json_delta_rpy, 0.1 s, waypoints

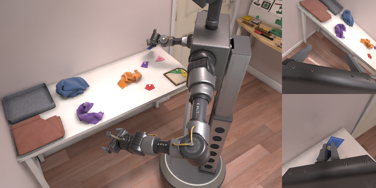R 502 -652 105, 28 -65 -71, -92 -39 0, 12. L 466 488 229, 67 -42 -61, -36 -90 23, 110. Base. Camera 99 1169 1255, 20 -70 -68, -97 -25 -3

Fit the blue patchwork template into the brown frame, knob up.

{"right": {"position": {"x": -5.4, "y": 4.8, "z": 38.0}, "rotation": {"roll": -0.3, "pitch": -0.2, "yaw": 8.2}, "grip": 0.00}, "left": {"position": {"x": -0.8, "y": -0.5, "z": 0.2}}, "base": {"forward": 0.0, "left": -0.1, "turn_left": 0.0}}
